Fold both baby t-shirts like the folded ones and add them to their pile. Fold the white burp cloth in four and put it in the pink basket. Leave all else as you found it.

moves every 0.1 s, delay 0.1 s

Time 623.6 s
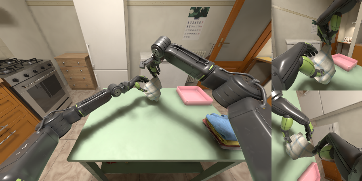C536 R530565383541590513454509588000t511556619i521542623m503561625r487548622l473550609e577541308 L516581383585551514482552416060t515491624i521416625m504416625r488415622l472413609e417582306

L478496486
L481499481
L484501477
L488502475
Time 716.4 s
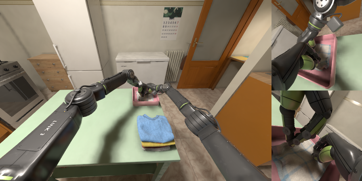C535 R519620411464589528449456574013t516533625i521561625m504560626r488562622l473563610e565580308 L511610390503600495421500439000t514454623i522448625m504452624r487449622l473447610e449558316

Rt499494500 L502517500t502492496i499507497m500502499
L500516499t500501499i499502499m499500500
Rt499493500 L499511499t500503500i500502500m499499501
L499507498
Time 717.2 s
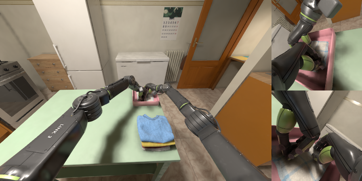C536 R519620411464589528449456574013t515533624i521561625m504560625r488561622l473562610e565581308 L512619390503600496421500439000t515457623i522448626m504451625r487452622l472450610e452564315

Rt501514496i500493498 L493500493t506467480i498521489
Rt500506498i500496499r500498500l500498500 L493500493t507468481
Rt499489503i500506501m500505501r500506500l500505500 L493499493499500501500t507469481e493496501
Ri500506502m500505502l500506500 L493499493498500502500
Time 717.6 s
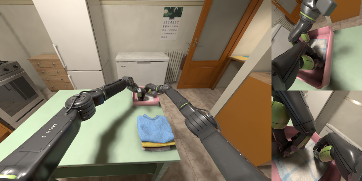C536 R519621411464589527448457574000t516544621i521555624m504556624r488555622l473557610e565581307 L509620388503600496421500439000t514451621i521447625m504451625r487453622l473451610e445564315

L493499493498500503500t507469481i498523489
L494500493498501503500
Rt499495502 L493499494498500503500
L494499494498500503500i497523488
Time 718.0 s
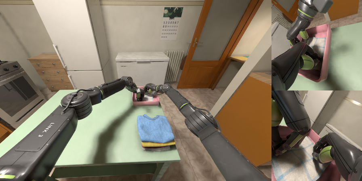C536 R519620411464589527448456574010t516536623i521561626m504560625r488561622l473563610e565581308 L507620386499600493421495439000t514450621i522448626m504451625r487453622l473451610e443562315

Rt499494502 L495499496498500502500m501512493
L497499497
Rt499494501 Lt506469480
Rt499493501
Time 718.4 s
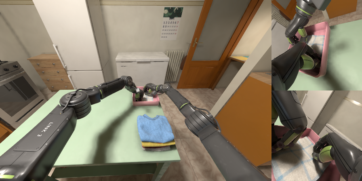C535 R519620411464589528448456574011t515535624i521561626m504560626r488561622l473563610e565581308 L505620384496599490421491440000t515451622i522448626m506451625r487453622l473451610e442561315

hold
hold
Rt499493502
hold
Rt499492502
Rt498492501
hold
hold
hold
Rt499492501
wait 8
Rt499494502
hold
hold
hold
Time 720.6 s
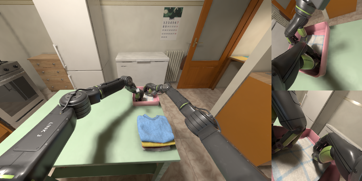C535 R519620411464589528448456574013t515533625i521561626m504560626r488561622l473563610e565581308 L505620384496599490421491440000t515451622i522448626m506451625r487453622l473451610e442561316

R500497498 L500495499
R499492497 L501489499
R499484496500499500500 L502482499
R500477494t500501500 L501478499501500500500
R501474493t501505499 L499476498502501498500
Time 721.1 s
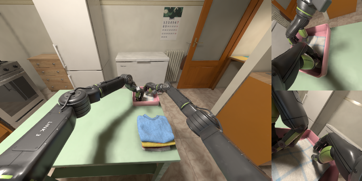C536 R519617410464589527448457574019t514527626i521561626m504560626r488561622l473563610e567580307 L505616384496599490421491440000t515451622i522448626m506451625r487453622l473451610e442559315

R504476492 L496477497503501496500
R506478491t501504499 L494478496504500495500t503479488i497516493m498507496r500496500l500496500
R507479490 L493479496504499495500t502486492i498512495m498504497
R509480489e519493496 L492481496504500495500t501494496i499508497m498502499e481491497
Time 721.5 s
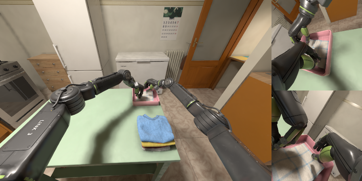C536 R521607408464589527448457573014t515532625i521561626m504560626r488561622l473563610e575578306 L504607384501600495420498440000t515451622i522448626m505450625r487452622l473451610e435555315

R511480489e519492495 L491482496503500495500t500501499i499504499m499500500
R512482489499500500500 L491482496503498496500t500505501i500501500m500499501
R512483488498500499500 L490484495502496497500
R513485488498500498500 L489485495502496498500
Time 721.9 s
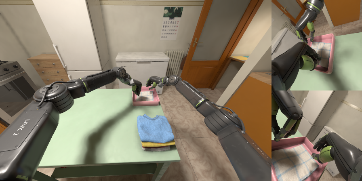C536 R526600404464589527448457574013t515533625i521561626m504560626r488561622l473563610e584575304 L501599383508600500421506439000t514454621i523448626m503450625r487449622l473447610e427552313

R514485487498500498500 L488486495502496498500
R515486487498500499500 L488487494502495497500t500501500
R516487487498500499500 L487487494502495498500
R516488487498500499500 L486489494502496498500
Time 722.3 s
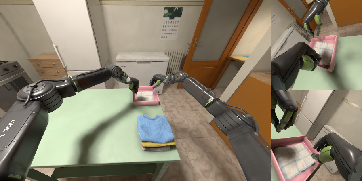C536 R532594399466591524447461575013t515533625i521561626m504560626r488561622l473563610e591572301 L496593381511599504426511434000t514455622i523448626m503450626r487449622l473447610e419548311

R516489487498499498500 L486490494502496498500
R516491487498499498500 L485491493502496498500i499502500
R516492487498500499500 L486492493502497498500
R514494489498500499500 L488495494501498498500
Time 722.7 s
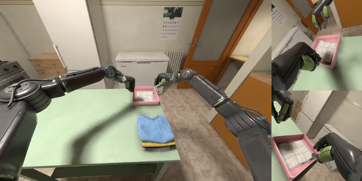C536 R539590394468592521446464576013t515533625i521561626m504560626r488561622l473563610e597570298 L490589379514599508430515430000t514455622i523448626m503450626r487449622l473447610e411546308

R510496492 L491496496501498499500
R505497495 Lm500501500
hold
hold
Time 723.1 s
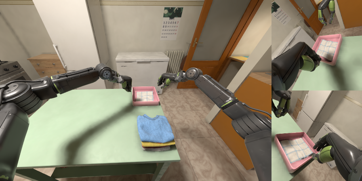C535 R544588391469593520445466576013t515533625i521561626m504560626r488561622l473563610e601570296 L487588378515598510433517428000t514457622i522449626m503450626r487449622l473447610e407546306

hold
L499499498m501501499
Rt500495500i500505500m500505500r500505500l500505500 Li501498500m500500499r500499500l500499500
R501497497500501500500t500483500i500517500m500517500r500513500l500517500 L497497497500499500500t500513503i502486503m499489502r499487503l497489502
R503496495500502499500t500472500i500528500m500524500r500527500l498526499 L495496495500498500500t500536504i503464503m499468504r499466505l496467501
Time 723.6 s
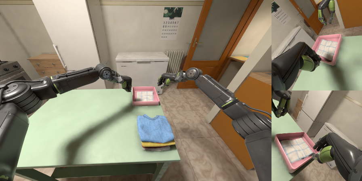C535 R544588391469593520445466576015t515532625i521562626m504561626r488562622l473564610e601570296 L487588378515598510433517428000t514457622i522449626m504450626r487449622l473447610e406546305

R506493492500502498500t500465500i500535500m500529501r500536500l497530495e508493495 L491494492500497500500t500550501i503449499m500451501r500455501l499456495
R507491489499502498500t500472499i500527499m500530500r500533499l500521495 L489493490500497500500t501545497i499462497m501460499r501458497l501466493
R508491488499503498500t500481497m500522499l502513495 L488493490500497500500t501527496i497474494l503482493
R508492488499503498500t500492498i500507498l502506497 L488493490500497501500m501488497r501488497l502492496e490493492
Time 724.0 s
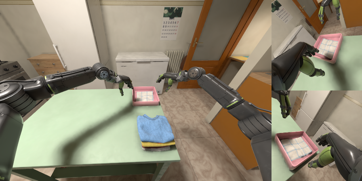C535 R546586388472594520447467578086t515496625i521599626m504594627r488599623l470596606e605568293 L483586375515598510436517426082t514502625i525405628m503406628r487405625l470406608e403544303

R508492489499503498500i500503499l501505497 L488493490500496501500t500503499l501493496e489493491
R508492489499503498500 L488493490500496500500e489495491
R508492489500503498500 L488493490500497500500t501499501i499496499e490494491
R507492489500503498500 L488493490500497500500e490496491
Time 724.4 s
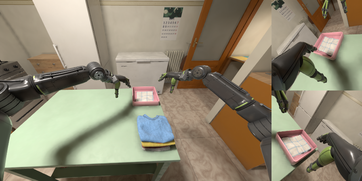C535 R550583384475595520450470581096t515488623i521605624m504606625r488607621l473602603e609565290 L478583371514598511440517422096t514513622i522398625m504394625r488393622l472398604e398542299

R508491489499503498500 L489492490501497501500
R508491488499503499500 L488493490501496501500
R508491489499503499500 L488492490500496500500
R508491489499502498500 L488493490500497500500
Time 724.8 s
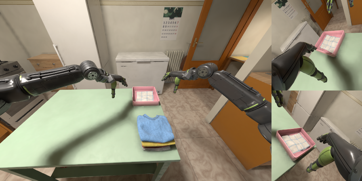C535 R554580379479596520453472584096t515488623i521605624m504606625r488607621l473603603e613563286 L473580367512598513443517419096t516513623i521394624m504394625r488393622l472398603e393540295

R508491489500502498500 L488493490500497501500
R508491489500503498500 L488493490500496501500
R508492488499503498500 L488492490500496500500
R508492489499503498500 L488493490500497500500
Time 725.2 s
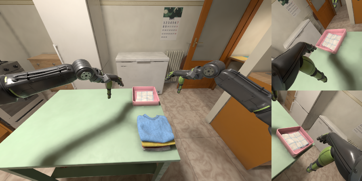C535 R558576375482596521456473586096t515488623i521605624m504606625r488607621l473603603e616561283 L468578364511598513448517416096t516512623i521394624m504394625r488393622l472398603e389539291

R508492489499503498500 L488493490500497500500
R507491489499503498500 L489493490500497501500
R508491489500503498500 L488492490500496501500
R508492489500503498500 L488492490500496500500
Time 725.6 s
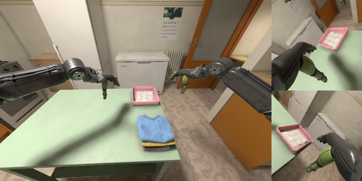C535 R562573371486597520459476588096t515488623i521605624m504606625r488607621l473603603e618559280 L463575360510599514452517414096t516512623i521394624m504394625r488393622l472398603e385538287

R508492489499503498500 L488493490501497500500
R508492489499503498500 L488493490501497501500
R508491489499503498500 L488493490500497501500
R508492489499502498500 L489493491500496500500
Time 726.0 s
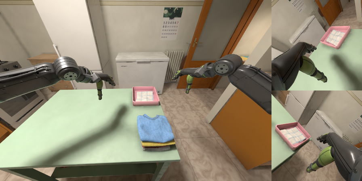C535 R565570366490597520462478590096t515488623i521605624m504606625r488607621l473603603e620558277 L458572356509598515456518412096t516512623i521394624m504394625r488393622l472398603e382538282

R507493491500502499500 L491494492500497500500
R504495493500502499500 L493495494500498501500
R502497496
L499499498
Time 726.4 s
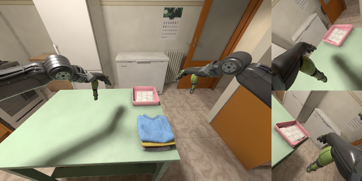C535 R568568363492598520465479591096t515488623i521605624m504606625r488607621l473603603e622557275 L454570353507598516460517410096t516512623i521394624m504394625r488393622l472398603e379538279

hold
hold
hold
R500498499
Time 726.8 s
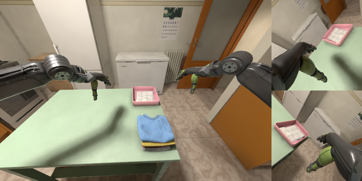C535 R569568363493598519465479591096t515488623i521605624m504606625r488607621l473603603e622556275 L454570353507599516460517410096t516512623i521394624m504394625r488393622l472398603e379538279

hold
hold
hold
hold
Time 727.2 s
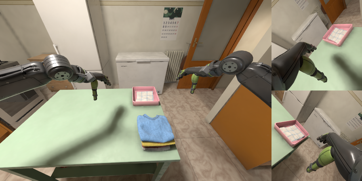C535 R569568363493598519465479591096t515488623i521605624m504606625r488607621l473603603e622556275 L454570353507599516460517410096t516512623i521394624m504394625r488393622l472398603e379538279

hold
hold
hold
hold
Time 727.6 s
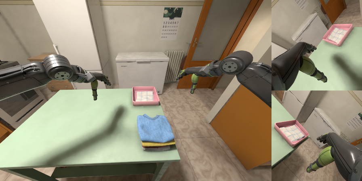C535 R569568363493598519465479591096t515488623i521605624m504606625r488607621l473603603e622556275 L454570353507599516460517410096t516512623i521394624m504394625r488393622l472398603e379538279

done
